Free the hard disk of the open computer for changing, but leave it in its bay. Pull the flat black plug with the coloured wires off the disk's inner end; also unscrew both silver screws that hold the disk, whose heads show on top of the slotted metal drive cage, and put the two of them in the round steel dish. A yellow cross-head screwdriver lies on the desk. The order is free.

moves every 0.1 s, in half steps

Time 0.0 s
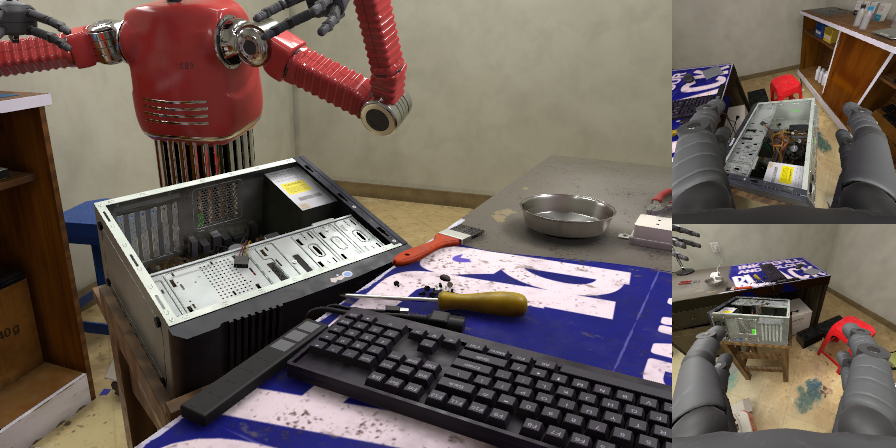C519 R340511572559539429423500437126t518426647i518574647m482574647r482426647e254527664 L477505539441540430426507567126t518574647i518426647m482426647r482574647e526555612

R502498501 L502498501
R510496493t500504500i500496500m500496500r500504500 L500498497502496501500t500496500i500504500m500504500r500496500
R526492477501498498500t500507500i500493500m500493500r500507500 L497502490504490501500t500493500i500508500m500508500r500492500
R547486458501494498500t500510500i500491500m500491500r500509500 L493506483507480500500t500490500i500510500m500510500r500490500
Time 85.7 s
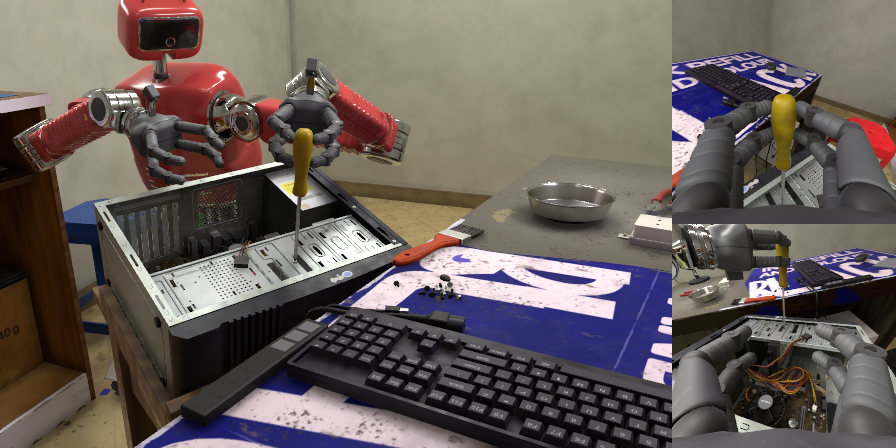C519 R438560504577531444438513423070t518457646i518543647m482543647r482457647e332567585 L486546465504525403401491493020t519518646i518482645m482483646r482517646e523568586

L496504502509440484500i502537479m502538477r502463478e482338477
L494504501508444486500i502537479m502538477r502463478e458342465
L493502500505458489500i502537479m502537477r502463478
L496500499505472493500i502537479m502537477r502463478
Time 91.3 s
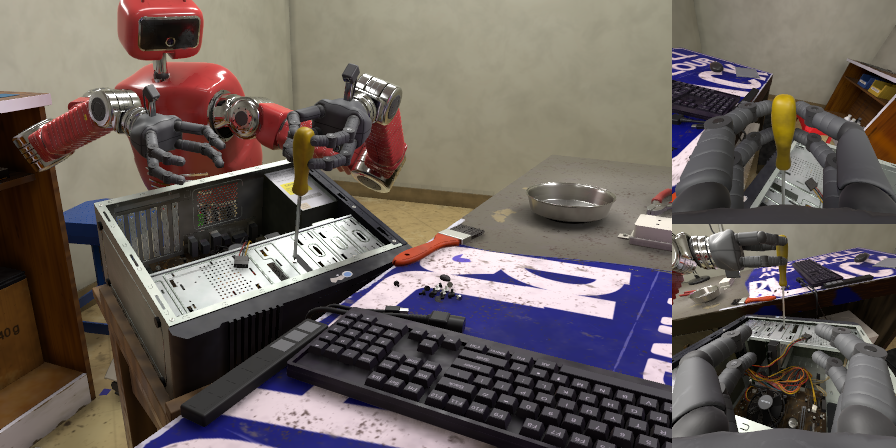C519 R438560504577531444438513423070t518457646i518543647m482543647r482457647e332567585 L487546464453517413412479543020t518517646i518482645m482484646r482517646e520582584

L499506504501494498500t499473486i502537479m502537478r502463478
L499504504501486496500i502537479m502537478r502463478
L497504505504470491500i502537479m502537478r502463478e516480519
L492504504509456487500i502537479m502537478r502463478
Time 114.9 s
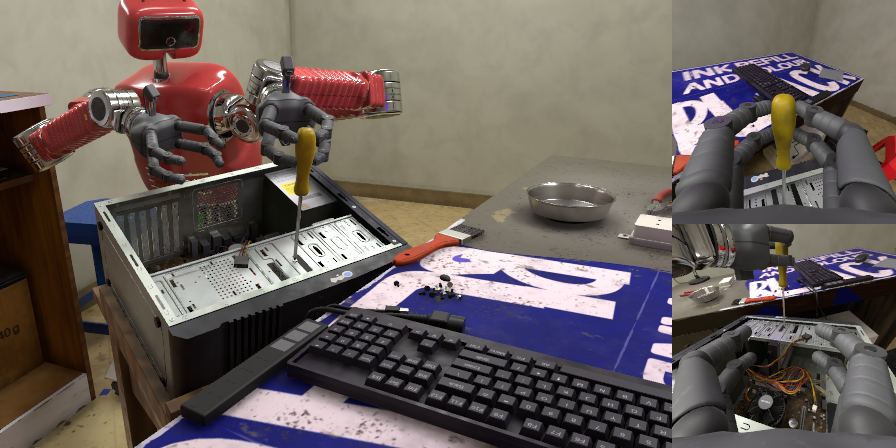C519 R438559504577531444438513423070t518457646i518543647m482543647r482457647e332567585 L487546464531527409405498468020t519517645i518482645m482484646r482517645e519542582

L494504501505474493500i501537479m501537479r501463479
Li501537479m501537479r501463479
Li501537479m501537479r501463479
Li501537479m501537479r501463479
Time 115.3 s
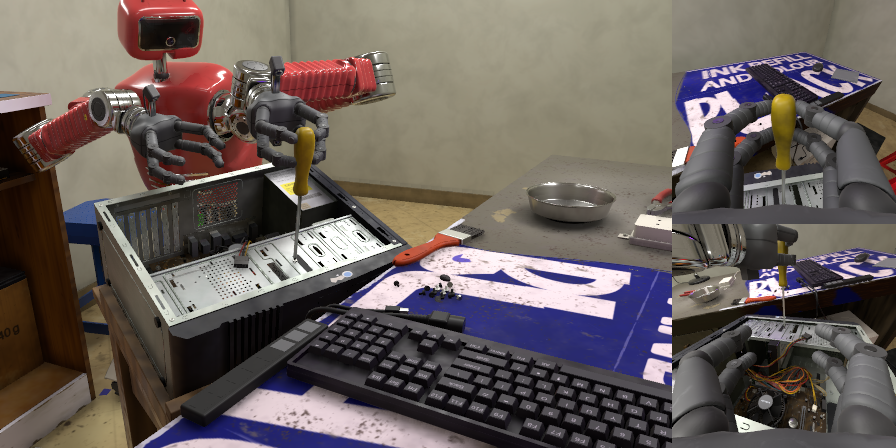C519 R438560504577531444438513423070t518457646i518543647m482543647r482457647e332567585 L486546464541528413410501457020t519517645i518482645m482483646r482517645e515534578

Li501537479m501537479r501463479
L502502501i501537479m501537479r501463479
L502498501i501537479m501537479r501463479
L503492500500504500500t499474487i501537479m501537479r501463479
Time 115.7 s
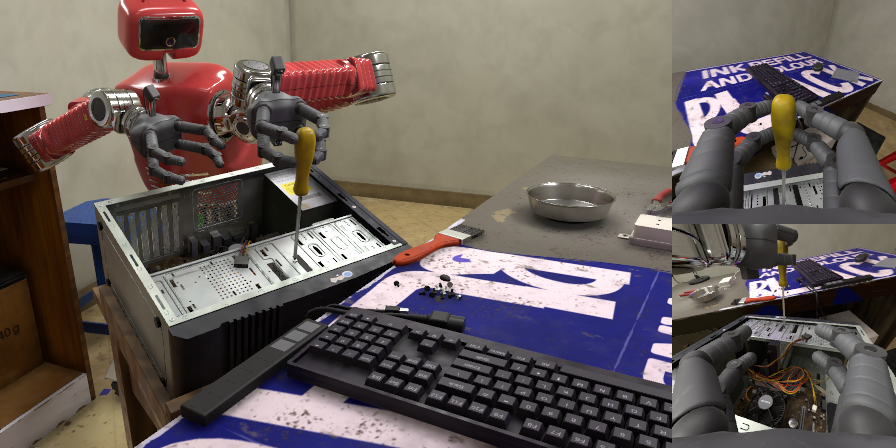C519 R438560504577531444438513423070t518457646i518543647m482543647r482457647e332567585 L486546464541528413410502457020t519517645i518482645m482483646r482517645e515534578

L506490502498524506500i501537479m501537479r501463479
L510492503495544514500i501537479m501537479r501463479
L509496504493556517500i501537479m501537479r501463479
L504496501492556514500i501537479m501537479r501463479
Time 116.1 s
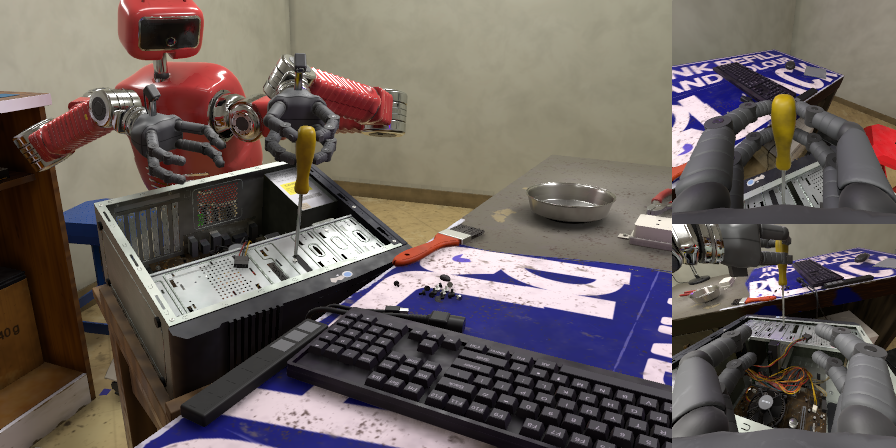C519 R438559504577531444438513423070t518457646i518543647m482543647r482457647e332567585 L487545464510528404401492487020t519517645i518482645m482483646r482517645e523553584

L504496501491556513500i501537479m501537479r501463479e507636515
L507496500491552513500i501537479m501537479r501463479
L512498501492552514500i501537479m501537479r501463479
L510496500492552514500i501537479m502537479r501463479e487552493
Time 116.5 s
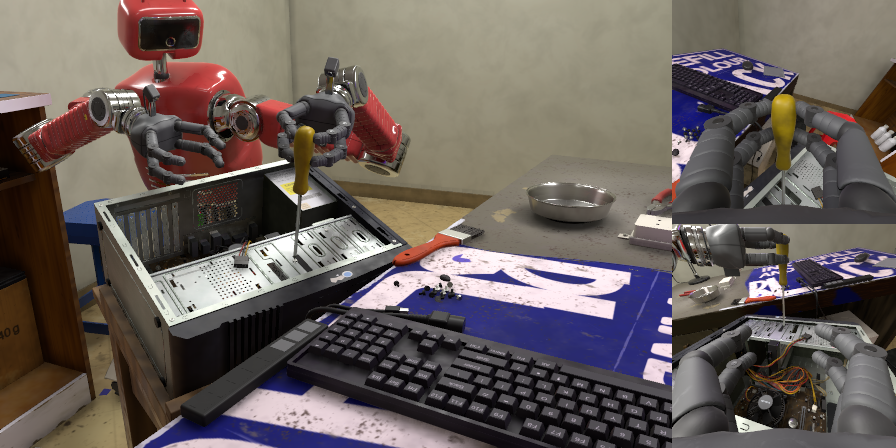C519 R438560504577531444438513423070t518457646i518543647m482543647r482457647e332567585 L487545464472522406405483524020t519517645i518482645m482483646r482517645e523574586

L507496500493548513500i501537479m502537479r501463479e481544482
L502498501494534508500i501537479m502537479r502463479
L500498503495516504500i501537479m502537479r502463479
Li502537479m502537479r502463479
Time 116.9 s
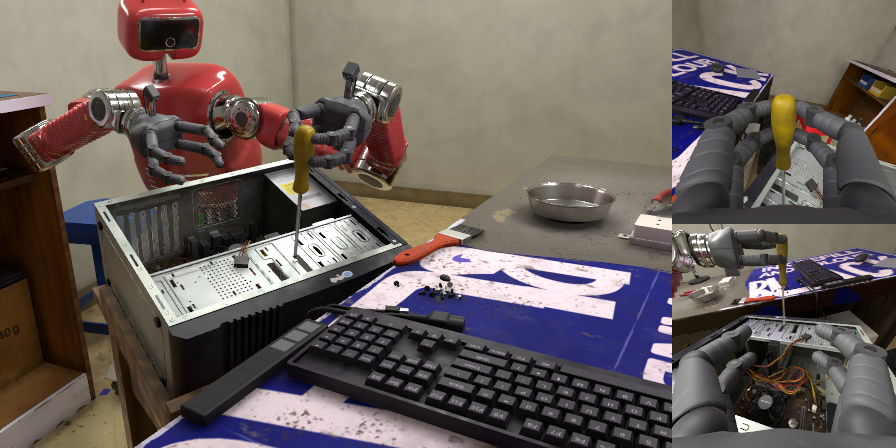C519 R438559504577531444438513423070t518457646i518543647m482543647r482457647e332567585 L487545464453516413412479543020t519517645i518482645m482483646r482517645e520580584

Li502537479m502537479r502463479
Li502537479m502537479r502463479
Li502537479m502537479r502463479
Li502537479m502537479r502463479
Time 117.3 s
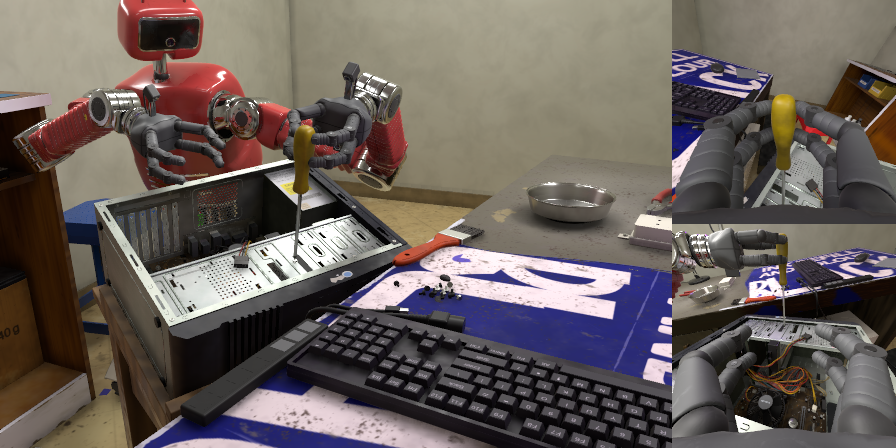C519 R438560504577531444438513423070t518457646i518543647m482543647r482457647e332567585 L487545464454516413412479543020t519517645i518482645m482483646r482517645e520581584

Li502537479m502537479r502463479
L500498503i502537479m502537479r502463479
L499500504i502537479m502537479r502463479
L499504504i502537479m502537479r502463479
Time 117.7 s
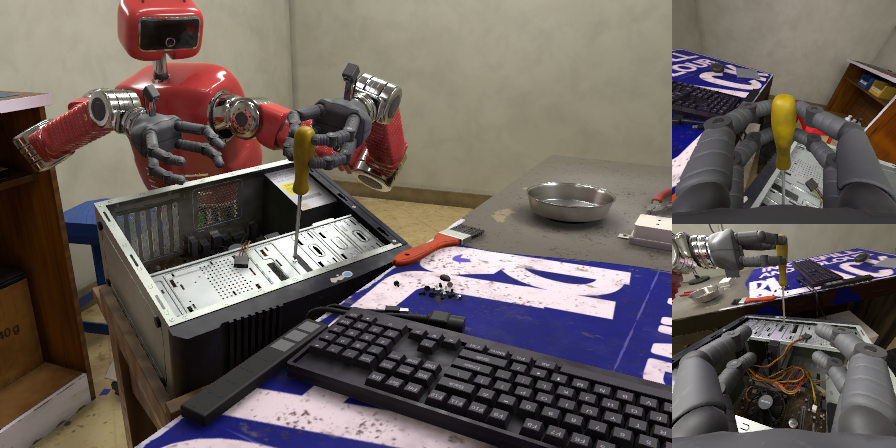C519 R438560504577531444438513423070t518457646i518543647m482543647r482457647e332568585 L487546464454516413412479543020t519517645i518482645m482483646r482517645e520581584

L499504504501496498500i502537479m502537479r502463479
L499502504502490497500i502537479m502537479r502463479
L498504503505476493500i502537478m502537478r502463478e514482518
L495504504508462489500i502537478m502537478r502463478
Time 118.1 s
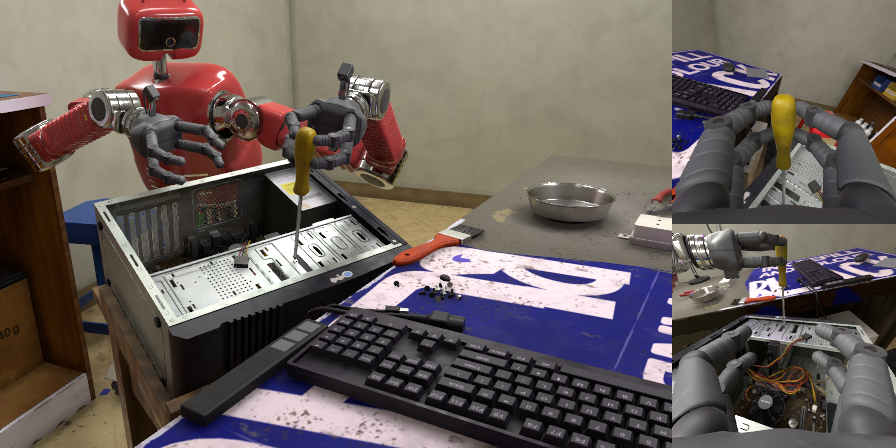C519 R438560504577531444438513423070t518457646i518543647m482543647r482457647e332568585 L487546465465519408407481532020t519517645i518482645m482483646r482517645e521580586

L489504505508452486500i502537479m502537479r502463479
L489504502509444484500i502537479m502537479r502463479
L490504500509440484500i502537478m502537478r502463478
L490504500509440484500i502537478m502537478r502463478
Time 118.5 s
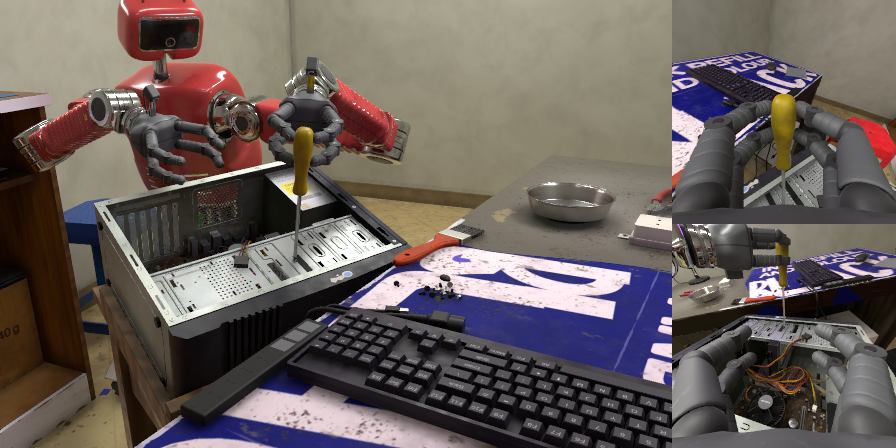C519 R438560504577531444438513423070t518457646i518543647m482543647r482457647e332568585 L486546465504525403401491494020t519517645i518482645m482483646r482517645e523568585

L494504501508442486500i502537479m502537479r502463479
L496504502508444486500i502537479m502537479r502463479
L496504502507458487500i502537479m502537479r502463479
L497504500506472492500i502537478m502537478r502463478
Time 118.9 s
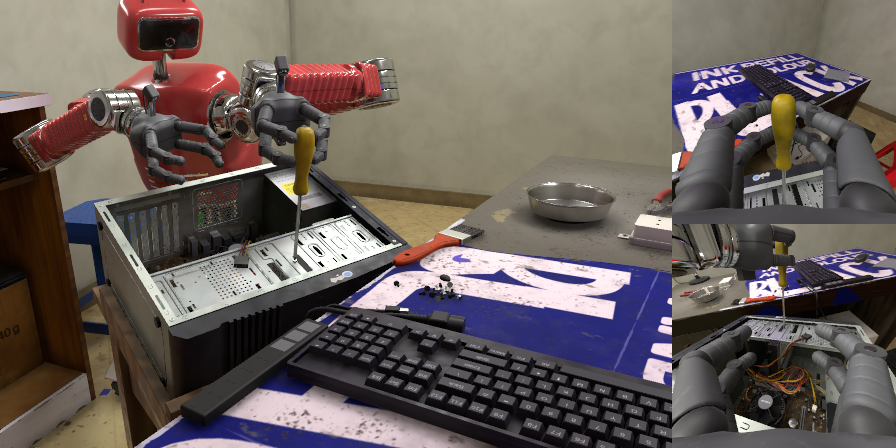C519 R438559504577531444438513423070t518457646i518543647m482543647r482457647e332568585 L486546465535527410407500463020t519517645i518482645m482484646r482517645e517537581

L499504502504484498500i502537478m502537478r502463478
Li502537479m502537479r502463479
Li502537479m502537479r502463479
Li502537479m502537479r502463479
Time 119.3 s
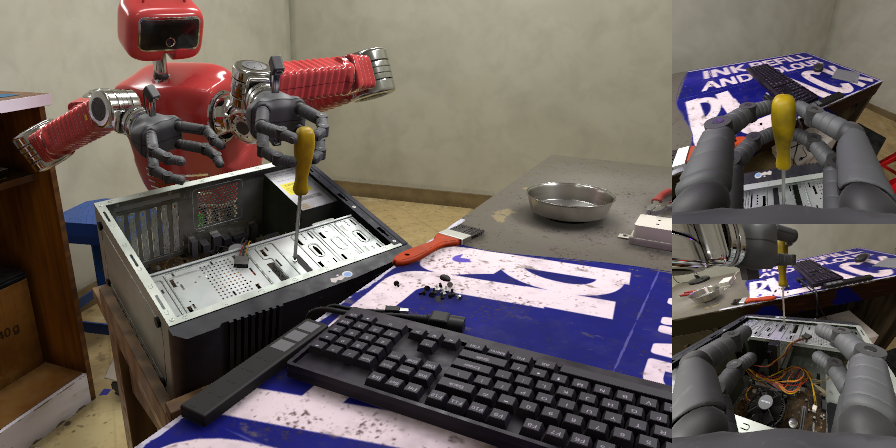C519 R438560504577531444438513423070t518457646i518543647m482543647r482457647e332568585 L486546465542527413410501457020t519517645i518482645m482483646r482517645e514532579

L502504501i502537478m502537478r502463478
L503500500i502537478m502537478r502463478
L503494500i502537479m502537479r502463479
L504492501499516504500i502537479m502537479r502463479
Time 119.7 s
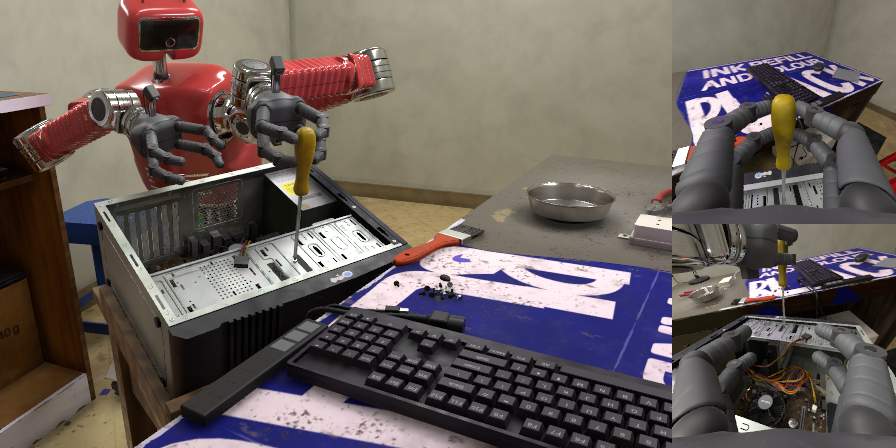C519 R438560504577531444438513423070t518457646i518543647m482543647r482457647e332568585 L486546464541528413410502457020t519517645i518482645m482483646r482517645e514532579

L508490503496538509500i502537478m502537478r502463478
L512494504493550513500i502537478m502537478r502463478
L506496502492554514500i502537479m502537479r502463479
L503498500492556514500i502537479m502537479r502463479e513658512
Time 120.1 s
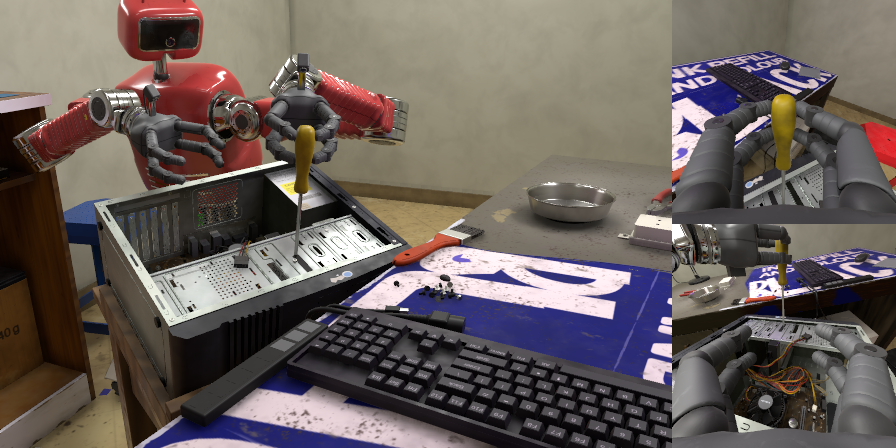C519 R438560504576531444438513423070t518457646i518543647m482543647r482457647e332567585 L486545464506527404401491491020t519517645i518482645m482483646r482517645e523557585

L507498500492554514500i502537479m502537479r502463479
L512498501492552514500i502537478m502537478r502463478
L510496500492554514500i502537478m502537478r502463478e487568498
L510496500492552514500i502537479m502537479r502463479e478556482
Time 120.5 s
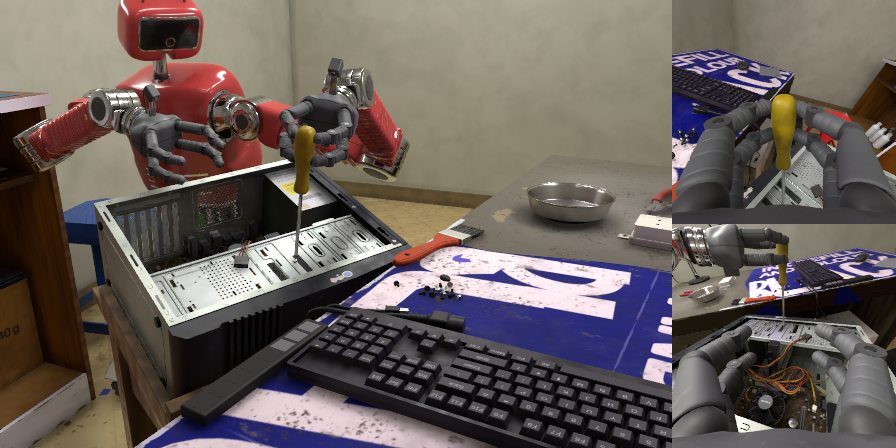C519 R438559504577531444438513423070t518457646i518543647m482543647r482457647e332567585 L487545464468521408406482529020t519517645i518482645m482483646r482517645e522576586

L504496501492544511500i502537479m502537479r502463479e477540477
L500498503494524505500i502537479m502537479r502463479
L498498503497508500500i502537478m502537478r502463478
Li502537478m502537478r502463478
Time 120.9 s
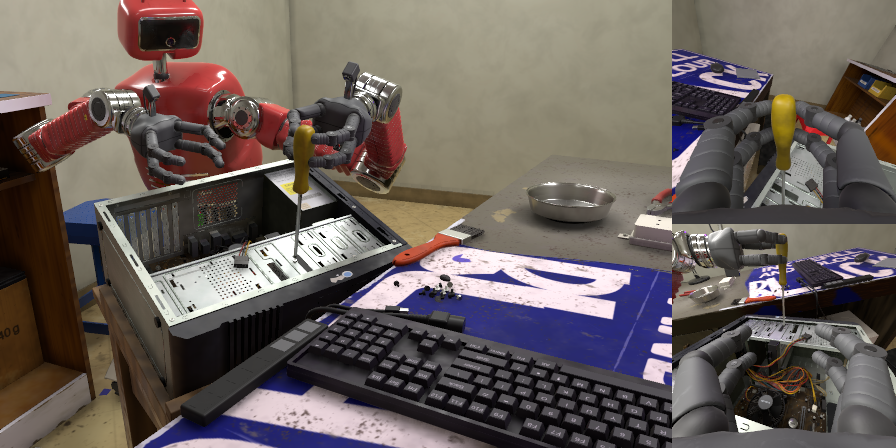C519 R438560504577531444438513423070t518457646i518543647m482543647r482457647e332567585 L487545464453517413412479543020t519517645i518482645m482483646r482517645e519582583

Li502537479m502537479r502463479
L502498501i502537479m502537479r502463479
Li502537479m502537479r502463479
L500498503i502537478m502537478r502463478
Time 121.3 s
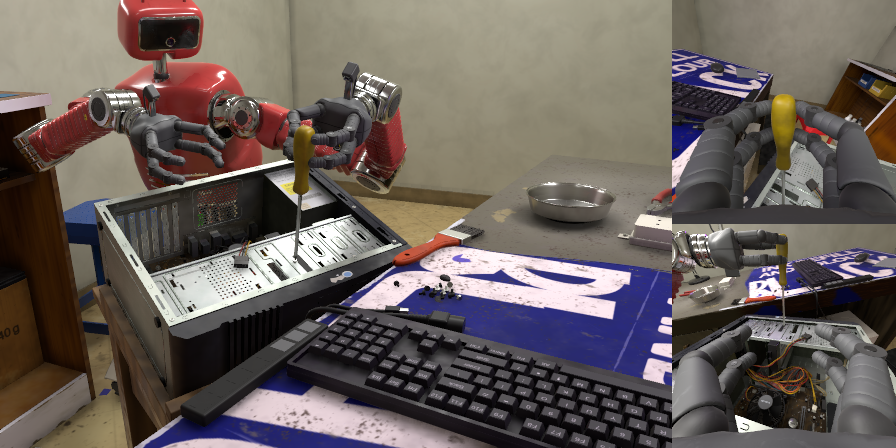C519 R438560504577531444438513423070t518457646i518543647m482543647r482457647e332567585 L487546464454517413412479543020t519517645i518482645m482483646r482517645e519582583

L500502503i502537478m502537478r502463478
L499504504500498500500i502537479m502537479r502463479
L499504504501494498500i502537479m502537479r502463479
L497504505503482495500i502537479m502537479r502463479
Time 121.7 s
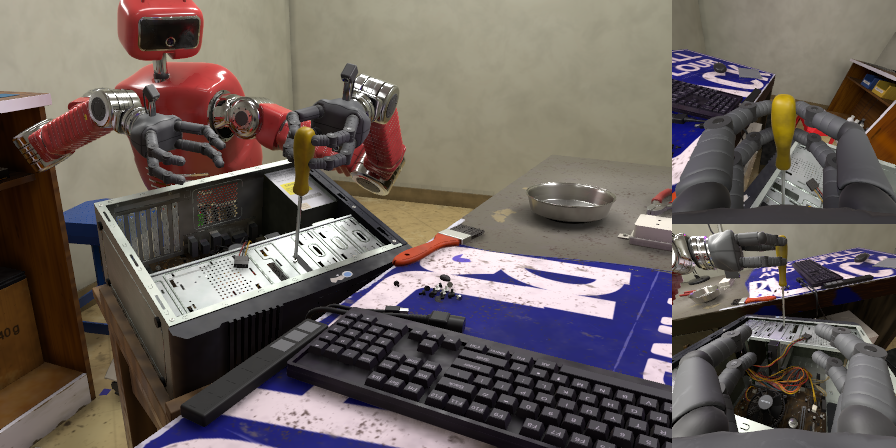C519 R438559504577531444438513423070t518457646i518543647m482543647r482457647e332567585 L487546465457517412411480540020t519517645i518482645m482483646r482517645e519583583

L493504503507466490500i502537478m502537478r502463478
L490504503509452487500i502537478m502537478r502463478
L490504503508450486500i502537479m502537479r502463479
L493504503505456489500i502537479m502537479r502463479e505462493
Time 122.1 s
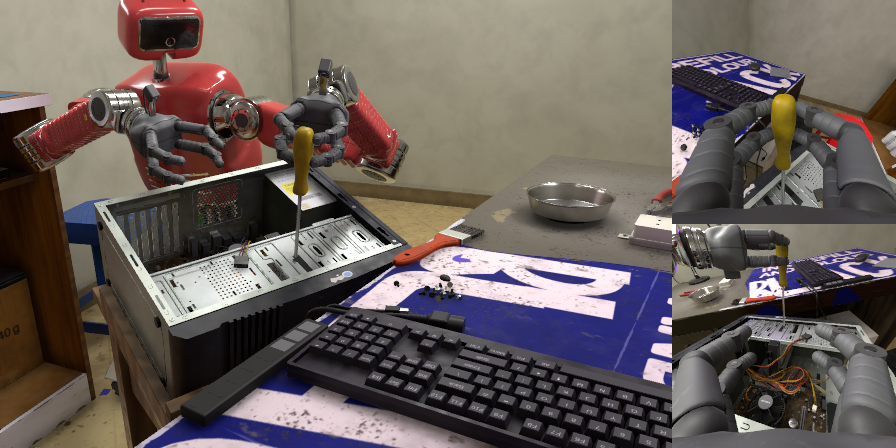C519 R438559504577531444438513423070t518457646i518543647m482543647r482457647e332567585 L487546465483523404402486514020t519517645i518482645m482483646r482517645e522577585

L494504501507460490500i502537478m502537478r502463478
L496504502507462490500i502537478m502537478r502463478
L498504503507460490500i502537479m502537479r502463479
L496504502507460490500i502537479m502537479r502463479e490334500
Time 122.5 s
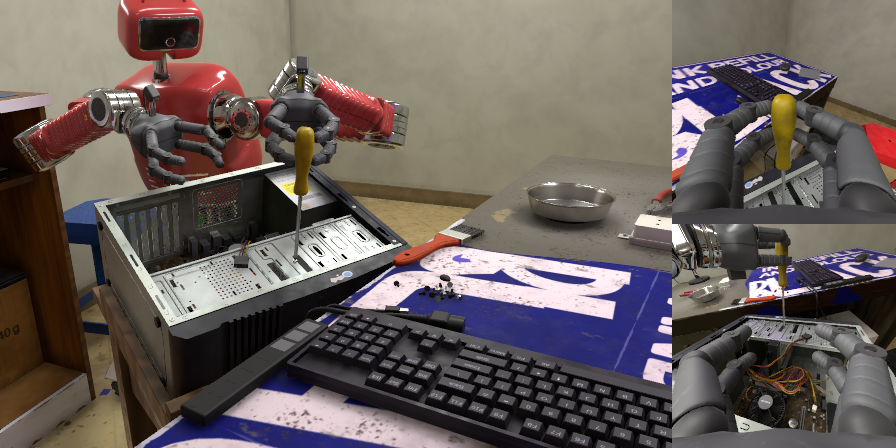C519 R438560504577531444438513423070t518457646i518543647m482543647r482457647e332568585 L487546465515526405402494483020t519517645i518482645m482483646r482517646e523559584

L496504499507458490500i502537478m502537478r502463478
L491504499507462490500i502537478m502537478r502463478
L496504499506470492500i502537478m502537478r502463478
L499504502503478495500i502537479m502537479r502463479
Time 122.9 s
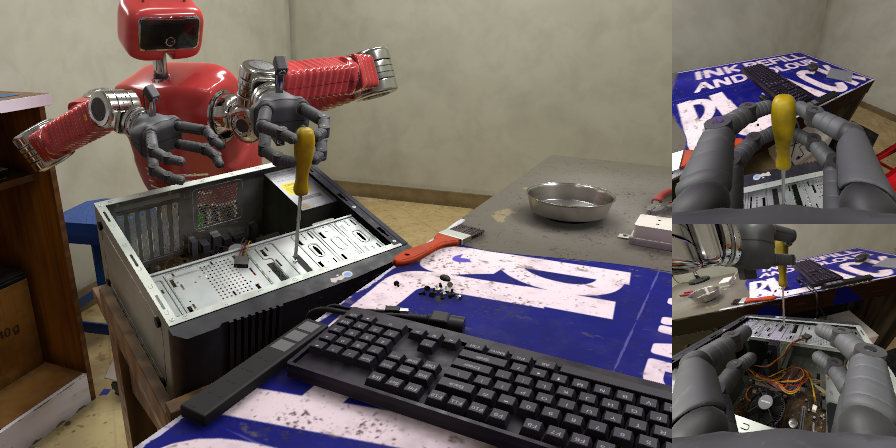C519 R438560504577531444438513423070t518457646i518543647m482543647r482457647e332567585 L486546464539528412409501460020t519517645i518482645m482483646r482517645e515532581

L499504502i502537479m502537479r502463479
Li502537478m502537478r502463478
Li502537478m502537478r502463478
Li502537479m502537479r502463479
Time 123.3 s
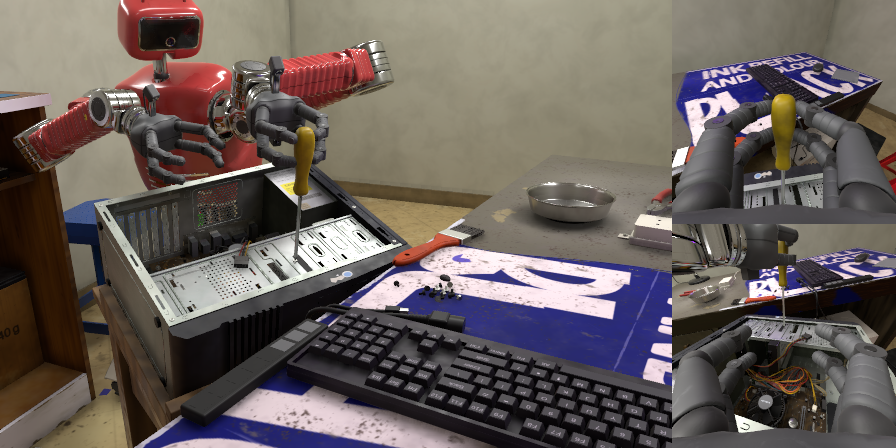C519 R438560504577531444438513423070t518457646i518543647m482543647r482457647e332567585 L486546464542527413410502457020t519517645i518482645m482483646r482517645e513528580

L500502503i502537479m502537479r502463479
L502496501i502537479m502537479r502463479
L503492500502504501500i502537478m502537478r502463478
L507492500499518504500i502537478m502537478r502463478
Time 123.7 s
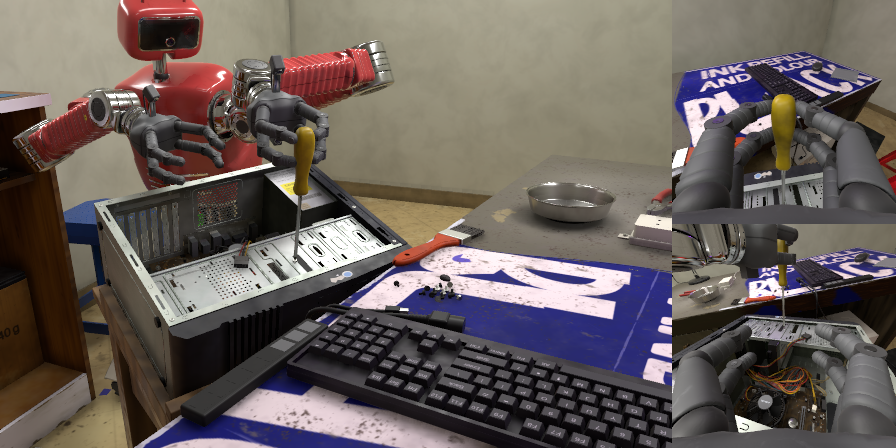C519 R438560504577531444438513423070t518457646i518543647m482543647r482457647e332567585 L486546464541528413409502458020t519517645i518482645m482483646r482517645e513529580

L508492503496530509500i502537479m502537479r502463479
L509496504495538511500i502537479m502537479r502463479
L506494502495538511500i502537478m502537478r502463478
L503496502495540511500i502537478m502537478r502463478e518666498
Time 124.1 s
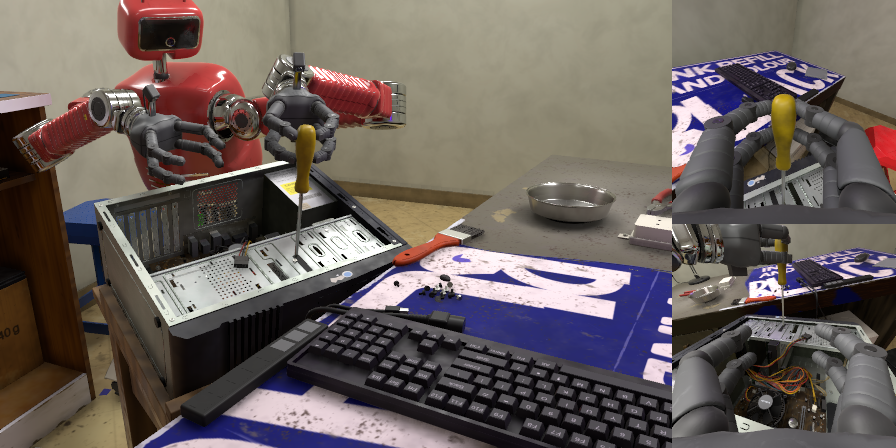C519 R438559504577531444438513423070t518457646i518543647m482543647r482457647e332567585 L487545464514527405402493484020t519517645i518482645m482483646r482517645e523549585

L503498500495542511500i502537479m502537479r502463479e500660493
L507500500493544510500i502537479m502537479r502463479e493620500
L509496501492544511500i502537478m502537478r502463478
L509496504493544513500i502537478m502537478r502463478
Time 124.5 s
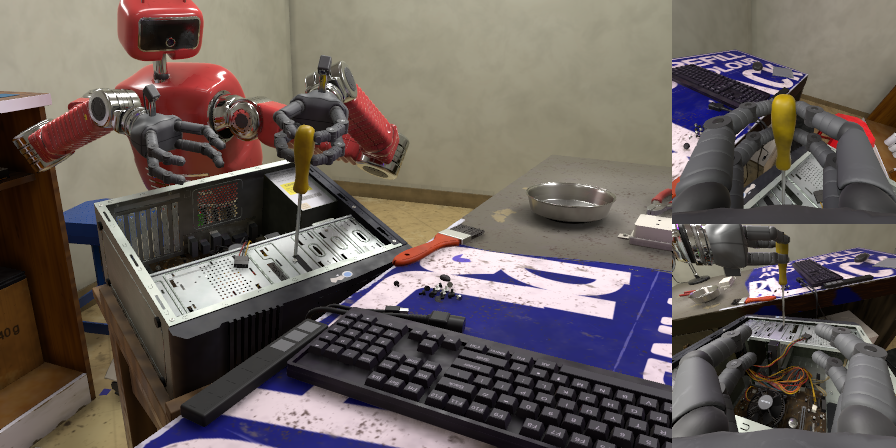C519 R438559504577531444438513423070t518457646i518543647m482543647r482457647e332568585 L487545464481523404402485515020t519517645i518482645m482483646r482517645e522575585

L509498501493546513500i502537479m502537479r502463479e484550491
L508500499493550513500i502537479m502537479r502463479e475548477
L503498500493538510500i502537478m502537478r502463478
L499496502i502537478m502537478r502463478
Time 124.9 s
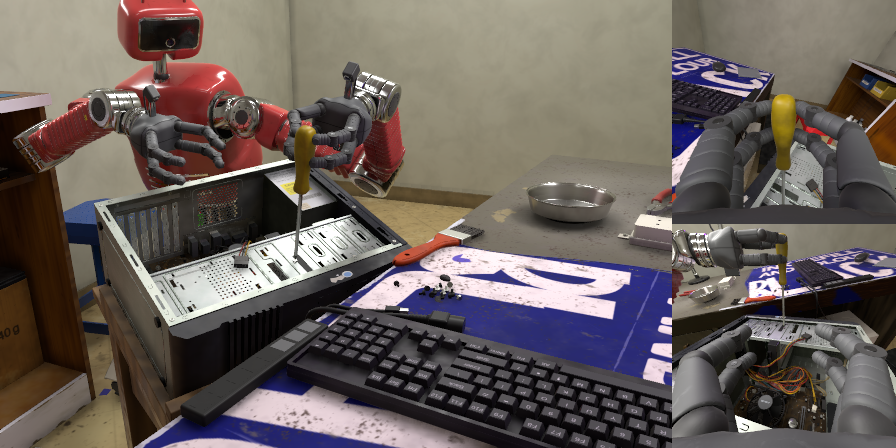C519 R438560504576531444438513423070t518457646i518543647m482543647r482457647e332568585 L487545464454517413412479543020t519517645i518482645m482483646r482517645e518583582

Li502537479m502537479r502463479
Li502537479m502537479r502463479
Li502537478m502537478r502463478
Li502537478m502537478r502463478
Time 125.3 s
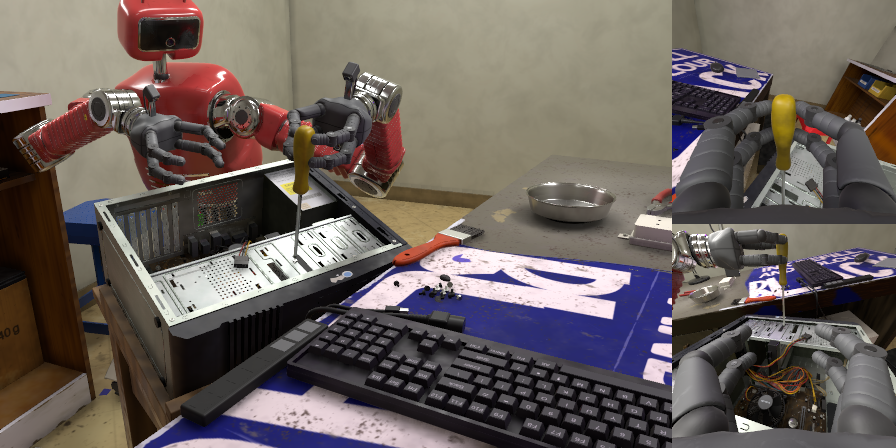C519 R438560504577531444438513423070t518457646i518543647m482543647r482457647e332568585 L487545464453517413412479543020t519517645i518482645m482483646r482517645e518584582

Li502537479m502537479r502463479
L500500503i502537479m502537479r502463479
L500504503i502537478m502537478r502463478
L499506504501496498500i502537478m502537478r502463478
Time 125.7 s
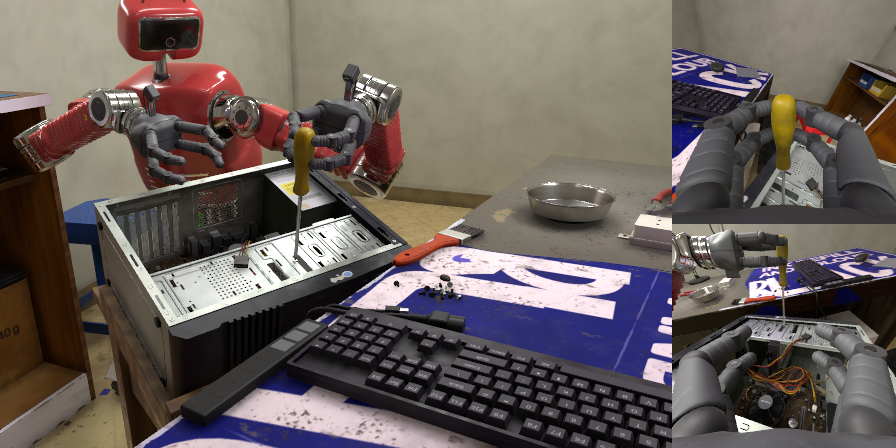C519 R438560504577531444438513423070t518457646i518543647m482543647r482457647e332568585 L487546464454517413412479543020t519517645i518482645m482483646r482517645e518584582

L499504504502490497500i502537479m502537479r502463479
L497504505505476493500i502537479m502537479r502463479
L493506503507458487500i502537478m502537478r502463478
L490504503508450486500i502537478m502537478r502463478
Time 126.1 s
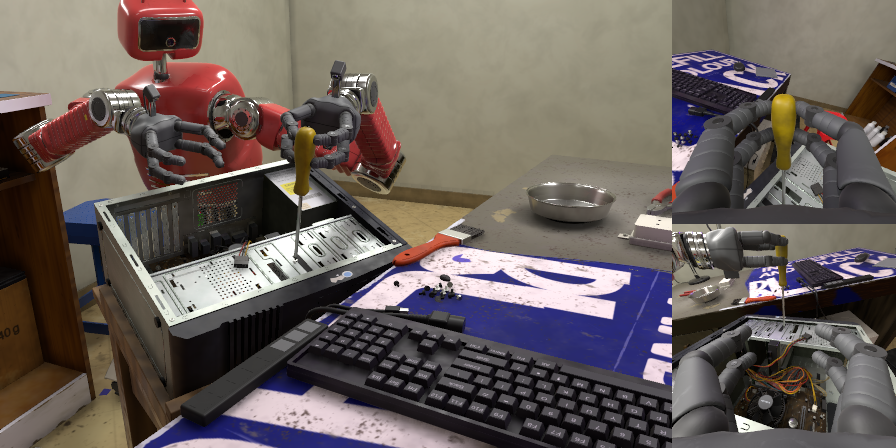C519 R438559504577531444438513423070t518457646i518543647m482543647r482457647e332568585 L487546465474521406404484523020t519517645i518482645m482483646r482517645e520583584

L490504503507456487500i502537478m502537478r502463478
L494504501506466492500i502537479m502537479r502463479e501474491
L496504502505472493500i502537479m502537479r502463479
L496504502505472493500i502537478m502537478r502463478
